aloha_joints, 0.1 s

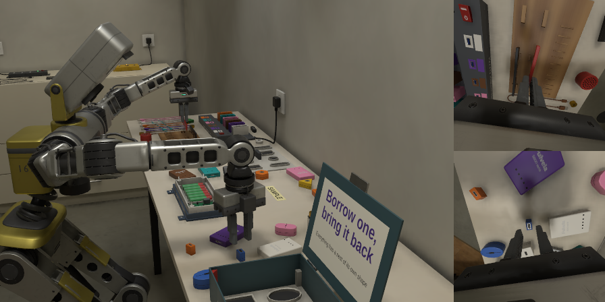R joints 117 49 -121 64 -70 89 -109, 529 -397 860, 0 0 -100, 86 51 0, 28. L joints 93 89 -71 69 82 -111 79, 320 637 882, 0 0 -100, -98 -19 0, 5. Torso joints 230. Base. Camera 516 -1533 1430, -1 95 -30, 100 0 -3
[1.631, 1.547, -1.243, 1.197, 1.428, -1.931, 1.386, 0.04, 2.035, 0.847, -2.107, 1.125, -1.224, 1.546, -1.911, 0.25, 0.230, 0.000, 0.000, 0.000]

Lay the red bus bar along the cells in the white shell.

[1.634, 1.553, -1.206, 1.386, 1.493, -1.991, 1.344, 0.00, 2.035, 0.847, -2.107, 1.125, -1.224, 1.546, -1.911, 0.25, 0.230, 0.000, 0.000, 0.000]
